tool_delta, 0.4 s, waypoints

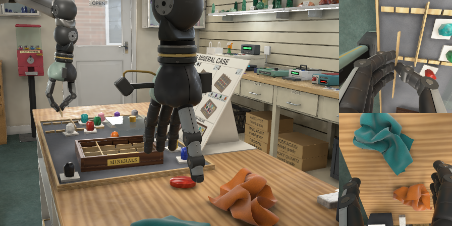R 14 196 588, 1 100 0, -38 1 93, 126, tips 0 -75 145, 23 74 147, 0 74 147, -23 74 147. L -364 249 1254, -13 99 -5, 92 13 36, 0, tips 0 8 144, 23 -6 146, 0 -7 146, -23 -7 146. Base. Camera 345, 0 21 98, 100 -1 0

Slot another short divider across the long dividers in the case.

R500499501500500500500i500500500m500500500r500500500 L362547488501502501500t500473482i500517491m500516493r500517491 B500500500
